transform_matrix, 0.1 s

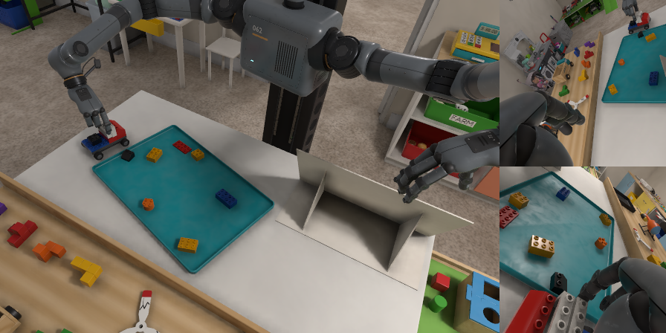R 567 -353 851, 0 1 -100, 25 97 1, 38, tips 16 10 124, 27 82 125, 6 45 63, -14 43 56. L 461 560 1161, 0 0 -100, -62 78 0, 96, tips 17 13 122, 29 -106 123, 6 -107 125, -18 -107 121. Base. Camera 1008 502 1607, -59 -36 -72, -59 80 8
right matrix: -0.968 0.253 -0.003 0.567 0.253 0.967 0.015 -0.353 0.006 0.014 -1.000 0.851; gripper: 0.038; thumb: 0.016 0.010 0.124; index: 0.027 0.082 0.125; middle: 0.006 0.045 0.063; ring: -0.014 0.043 0.056
left matrix: -0.782 -0.624 -0.004 0.461 -0.624 0.782 -0.002 0.560 0.004 0.001 -1.000 1.161; gripper: 0.096; thumb: 0.017 0.013 0.122; index: 0.029 -0.106 0.123; middle: 0.006 -0.107 0.125; ring: -0.018 -0.107 0.121
base: 0.000 0.000 0.000

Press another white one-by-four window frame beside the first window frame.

right matrix: -0.968 0.252 -0.004 0.567 0.252 0.968 0.015 -0.353 0.007 0.013 -1.000 0.848; gripper: 0.022; thumb: 0.021 0.036 0.120; index: 0.025 0.057 0.120; ring: -0.013 0.043 0.056
left matrix: -0.782 -0.624 -0.005 0.462 -0.624 0.782 -0.002 0.560 0.005 0.002 -1.000 1.161
